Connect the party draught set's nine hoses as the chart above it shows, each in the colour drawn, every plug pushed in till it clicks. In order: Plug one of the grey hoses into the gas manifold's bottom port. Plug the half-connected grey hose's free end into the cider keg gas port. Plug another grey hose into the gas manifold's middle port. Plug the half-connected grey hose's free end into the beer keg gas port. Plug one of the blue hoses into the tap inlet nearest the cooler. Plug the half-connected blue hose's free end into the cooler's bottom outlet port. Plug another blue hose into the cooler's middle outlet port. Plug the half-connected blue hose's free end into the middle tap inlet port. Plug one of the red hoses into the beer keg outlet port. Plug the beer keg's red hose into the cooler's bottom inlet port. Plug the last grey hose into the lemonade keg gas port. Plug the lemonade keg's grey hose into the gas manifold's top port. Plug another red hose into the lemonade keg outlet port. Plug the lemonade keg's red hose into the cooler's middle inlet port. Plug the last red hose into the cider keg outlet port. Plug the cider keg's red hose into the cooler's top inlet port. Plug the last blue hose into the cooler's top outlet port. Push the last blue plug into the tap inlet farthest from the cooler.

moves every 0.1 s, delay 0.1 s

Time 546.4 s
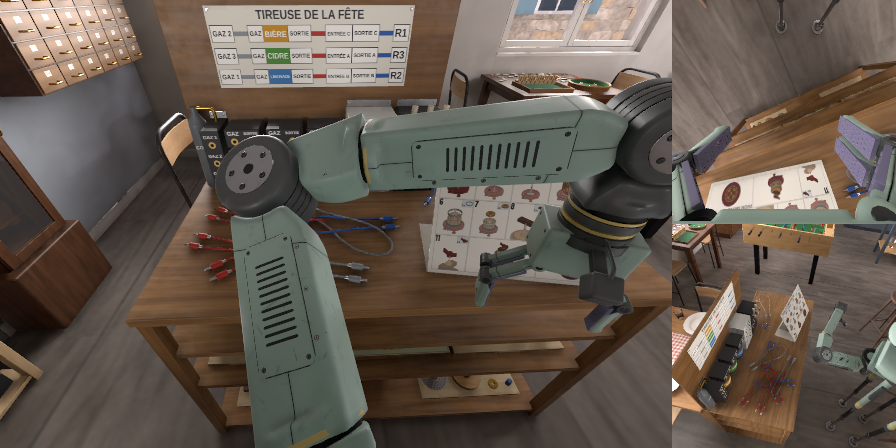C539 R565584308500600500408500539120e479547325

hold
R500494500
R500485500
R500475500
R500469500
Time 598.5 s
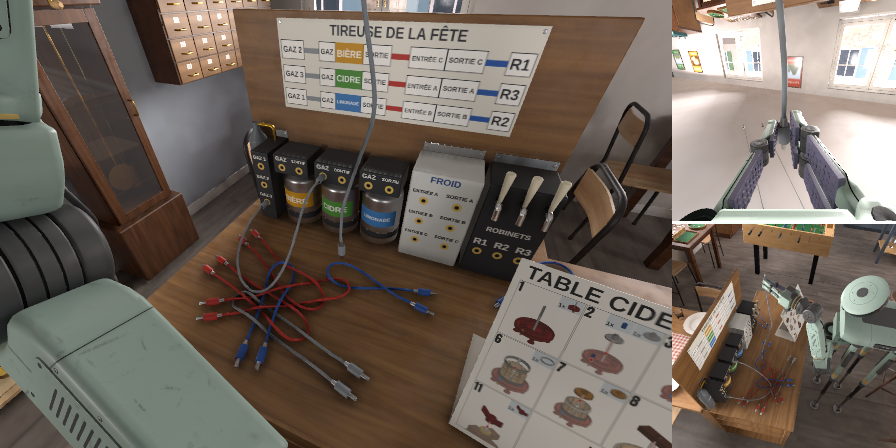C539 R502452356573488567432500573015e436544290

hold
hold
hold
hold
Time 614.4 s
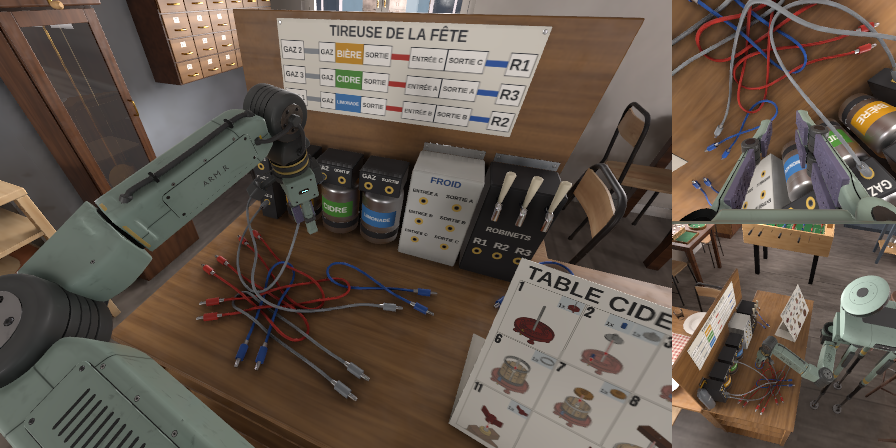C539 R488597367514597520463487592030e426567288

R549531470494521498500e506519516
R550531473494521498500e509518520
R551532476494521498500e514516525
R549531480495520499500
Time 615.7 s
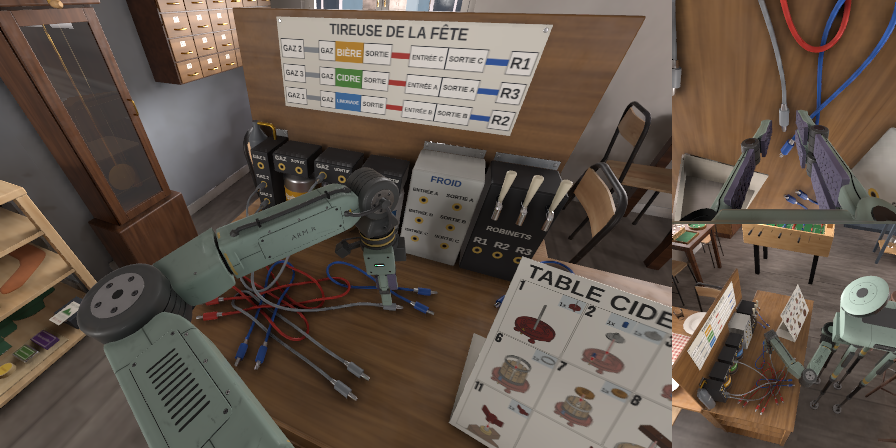C539 R525625348520598497515500599030e436580305

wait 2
R500508500
R500516500
R500521500
R500521501
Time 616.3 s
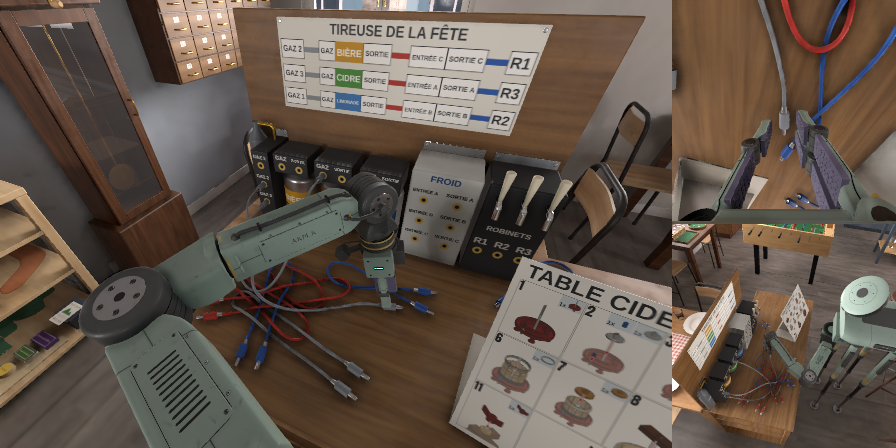C539 R525629348520598497515500599030e436583304

R500517500
R500510500e498501498
R500505500e499499499
hold
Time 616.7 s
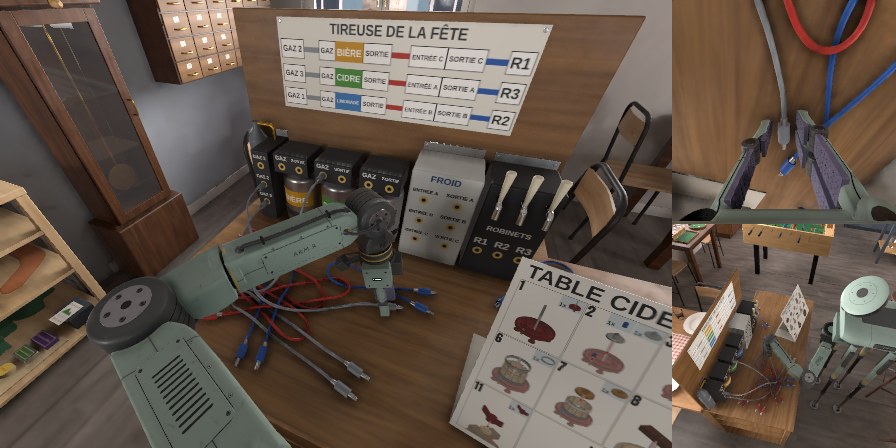C539 R525636348520598497515500599030e436586304

hold
R500501500500500500470
hold
hold
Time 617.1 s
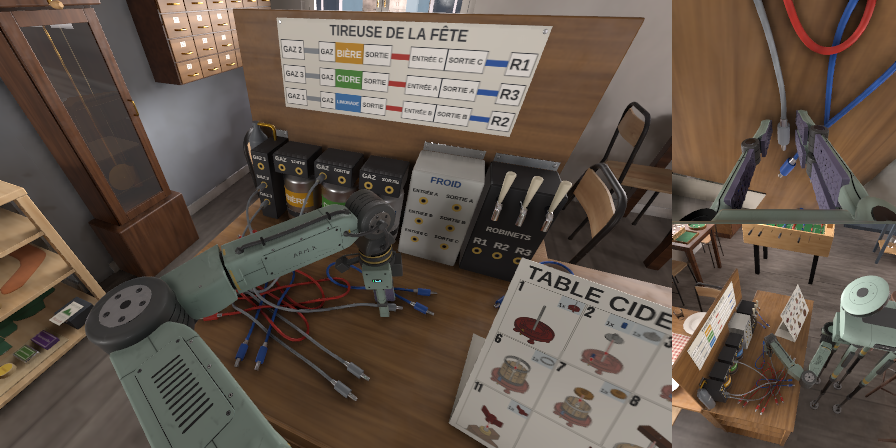C539 R525636349520598497515500599028e436586304

hold
hold
hold
hold
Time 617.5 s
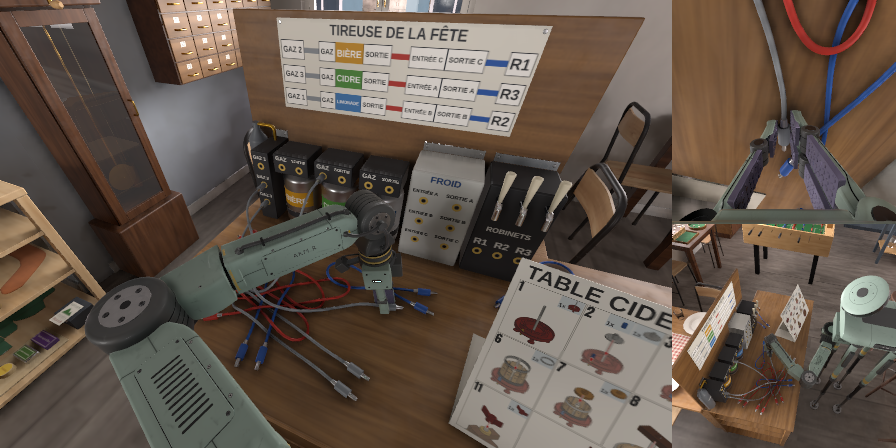C539 R525636349520598497515500599015e436586304

hold
hold
hold
R499487501
R497473503500498500500
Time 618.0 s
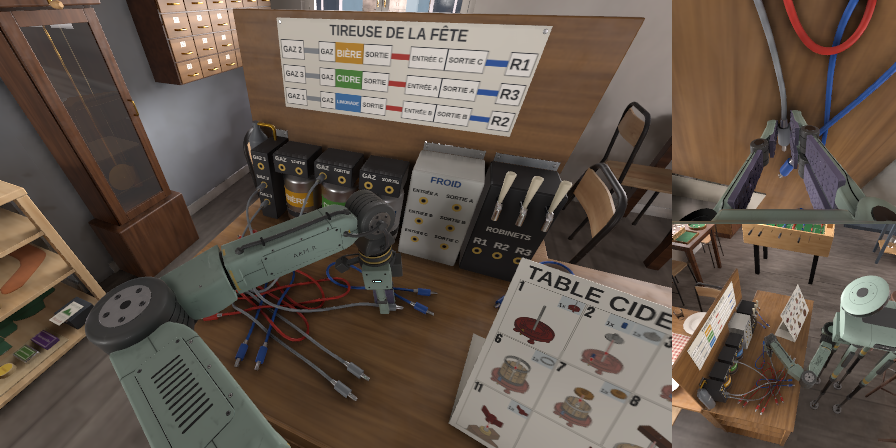C539 R525634348520598497515500599015e436585304

R488460510501493500500
R478455518502488500500e493474491
R469455525502484500500e491472487
R464457528502482500500
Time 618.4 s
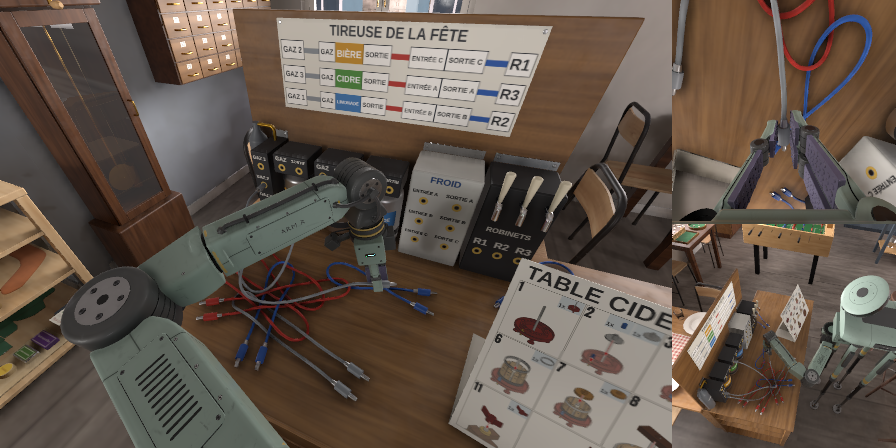C539 R517617355520598502500498600015e434576301

R461458531503480500500
R461460532504479501500e496477490
R461461532504479502500e499473492
R461462532503479502500e502473495
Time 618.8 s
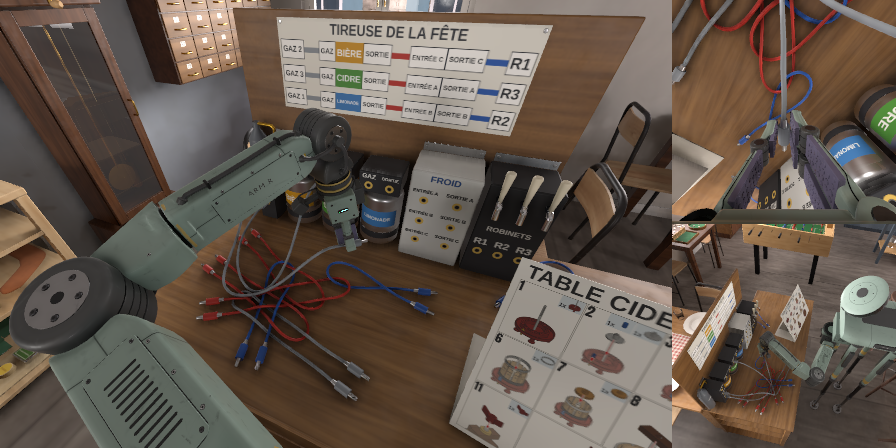C539 R501600368518598512471493595015e432566297

R460464533503478502500e504476497
R459466535504477502500e507477501
R458469536504477503500e508479502
R457474536504477503500e511480506
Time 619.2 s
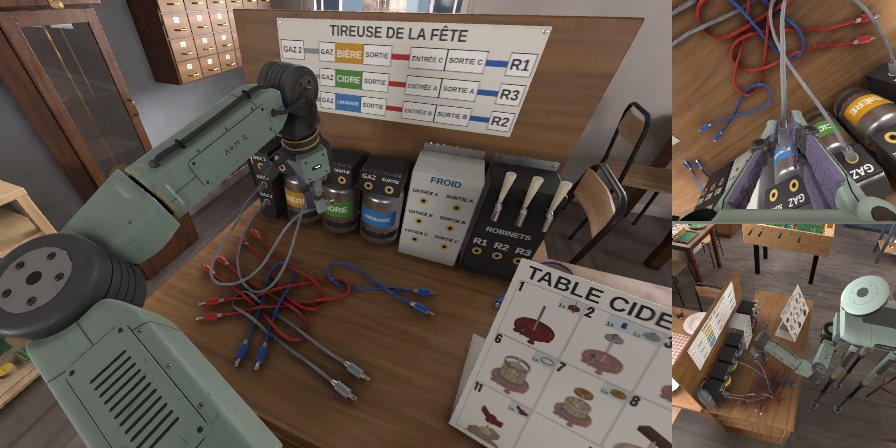C539 R487587381512597520446489583015e433559296

R456483538503476503500e513484509
R454492541503474504500e515488512
R456505541503475505500e516495517
R459515541503476505500e516502519
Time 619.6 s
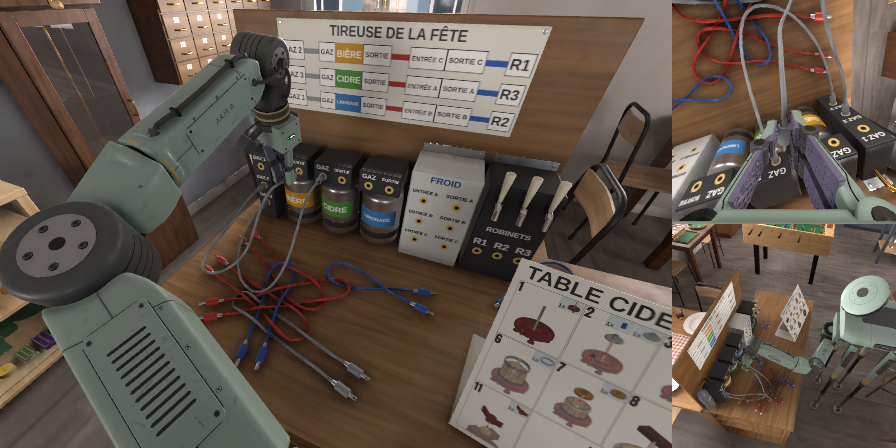C539 R466581398498597525419484556015e441552302

R470521540503481504500e518507523
R483521535502487503500e520507523
R495517528
R502510520
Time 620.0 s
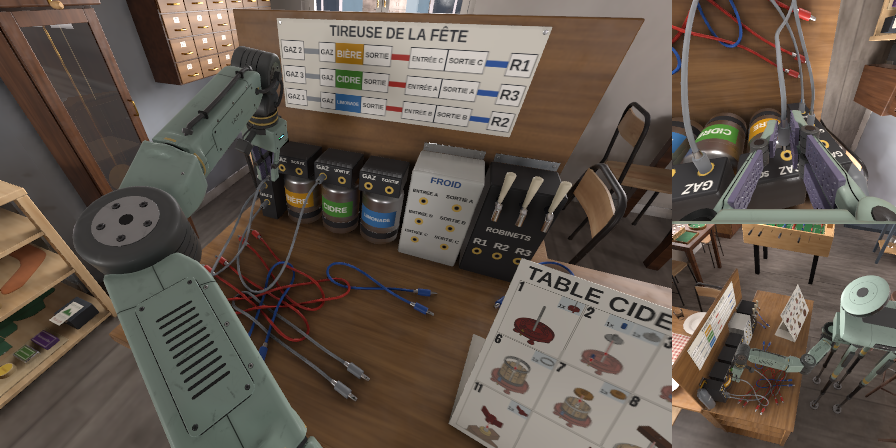C539 R458589412490596526410480538015e449555311

R503505510501500501500
hold
hold
hold
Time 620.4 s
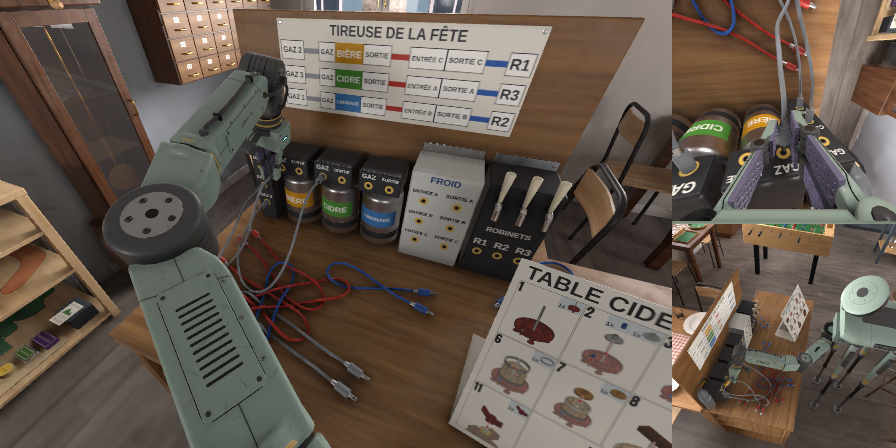C539 R458590415489596527410479538015e450556313

R501501501
hold
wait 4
R501499501
R501499503
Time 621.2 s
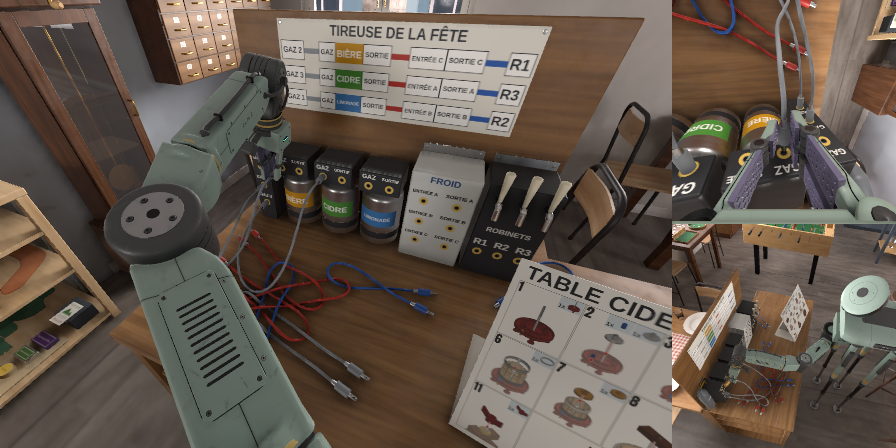C539 R458590415489596527410479538015e451556313

R502499504
R502500505
R503500506
R503500507
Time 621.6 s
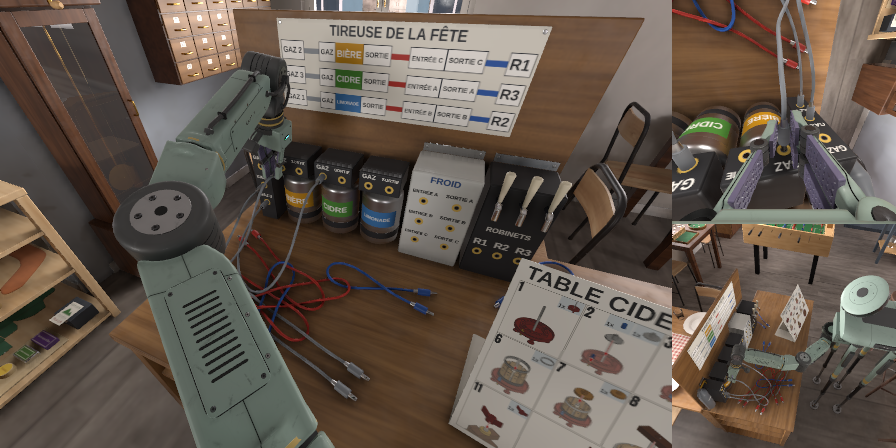C539 R459590417489596526410479538015e453556315

hold
hold
hold
hold
